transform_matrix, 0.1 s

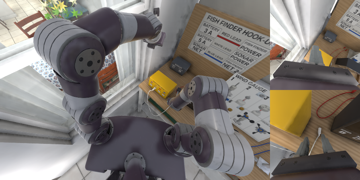R 362 -255 63, 50 -23 -83, -10 -97 21, 42. L 517 -45 444, 66 -20 -72, -28 -96 1, 0. Base. Camera 7 7 803, 49 6 -87, 12 -99 0
right matrix: 0.859 -0.104 0.501 0.362 0.016 -0.973 -0.230 -0.255 0.512 0.205 -0.834 0.063; gripper: 0.042
left matrix: 0.696 -0.284 0.659 0.517 -0.201 -0.959 -0.201 -0.045 0.689 0.007 -0.725 0.444; gripper: 0.000
base: 0.000 0.000 0.000

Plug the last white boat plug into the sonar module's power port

right matrix: 0.798 -0.036 0.601 0.379 0.046 -0.992 -0.120 -0.281 0.601 0.124 -0.790 0.057
left matrix: 0.697 -0.284 0.659 0.516 -0.201 -0.959 -0.200 -0.045 0.689 0.007 -0.725 0.444
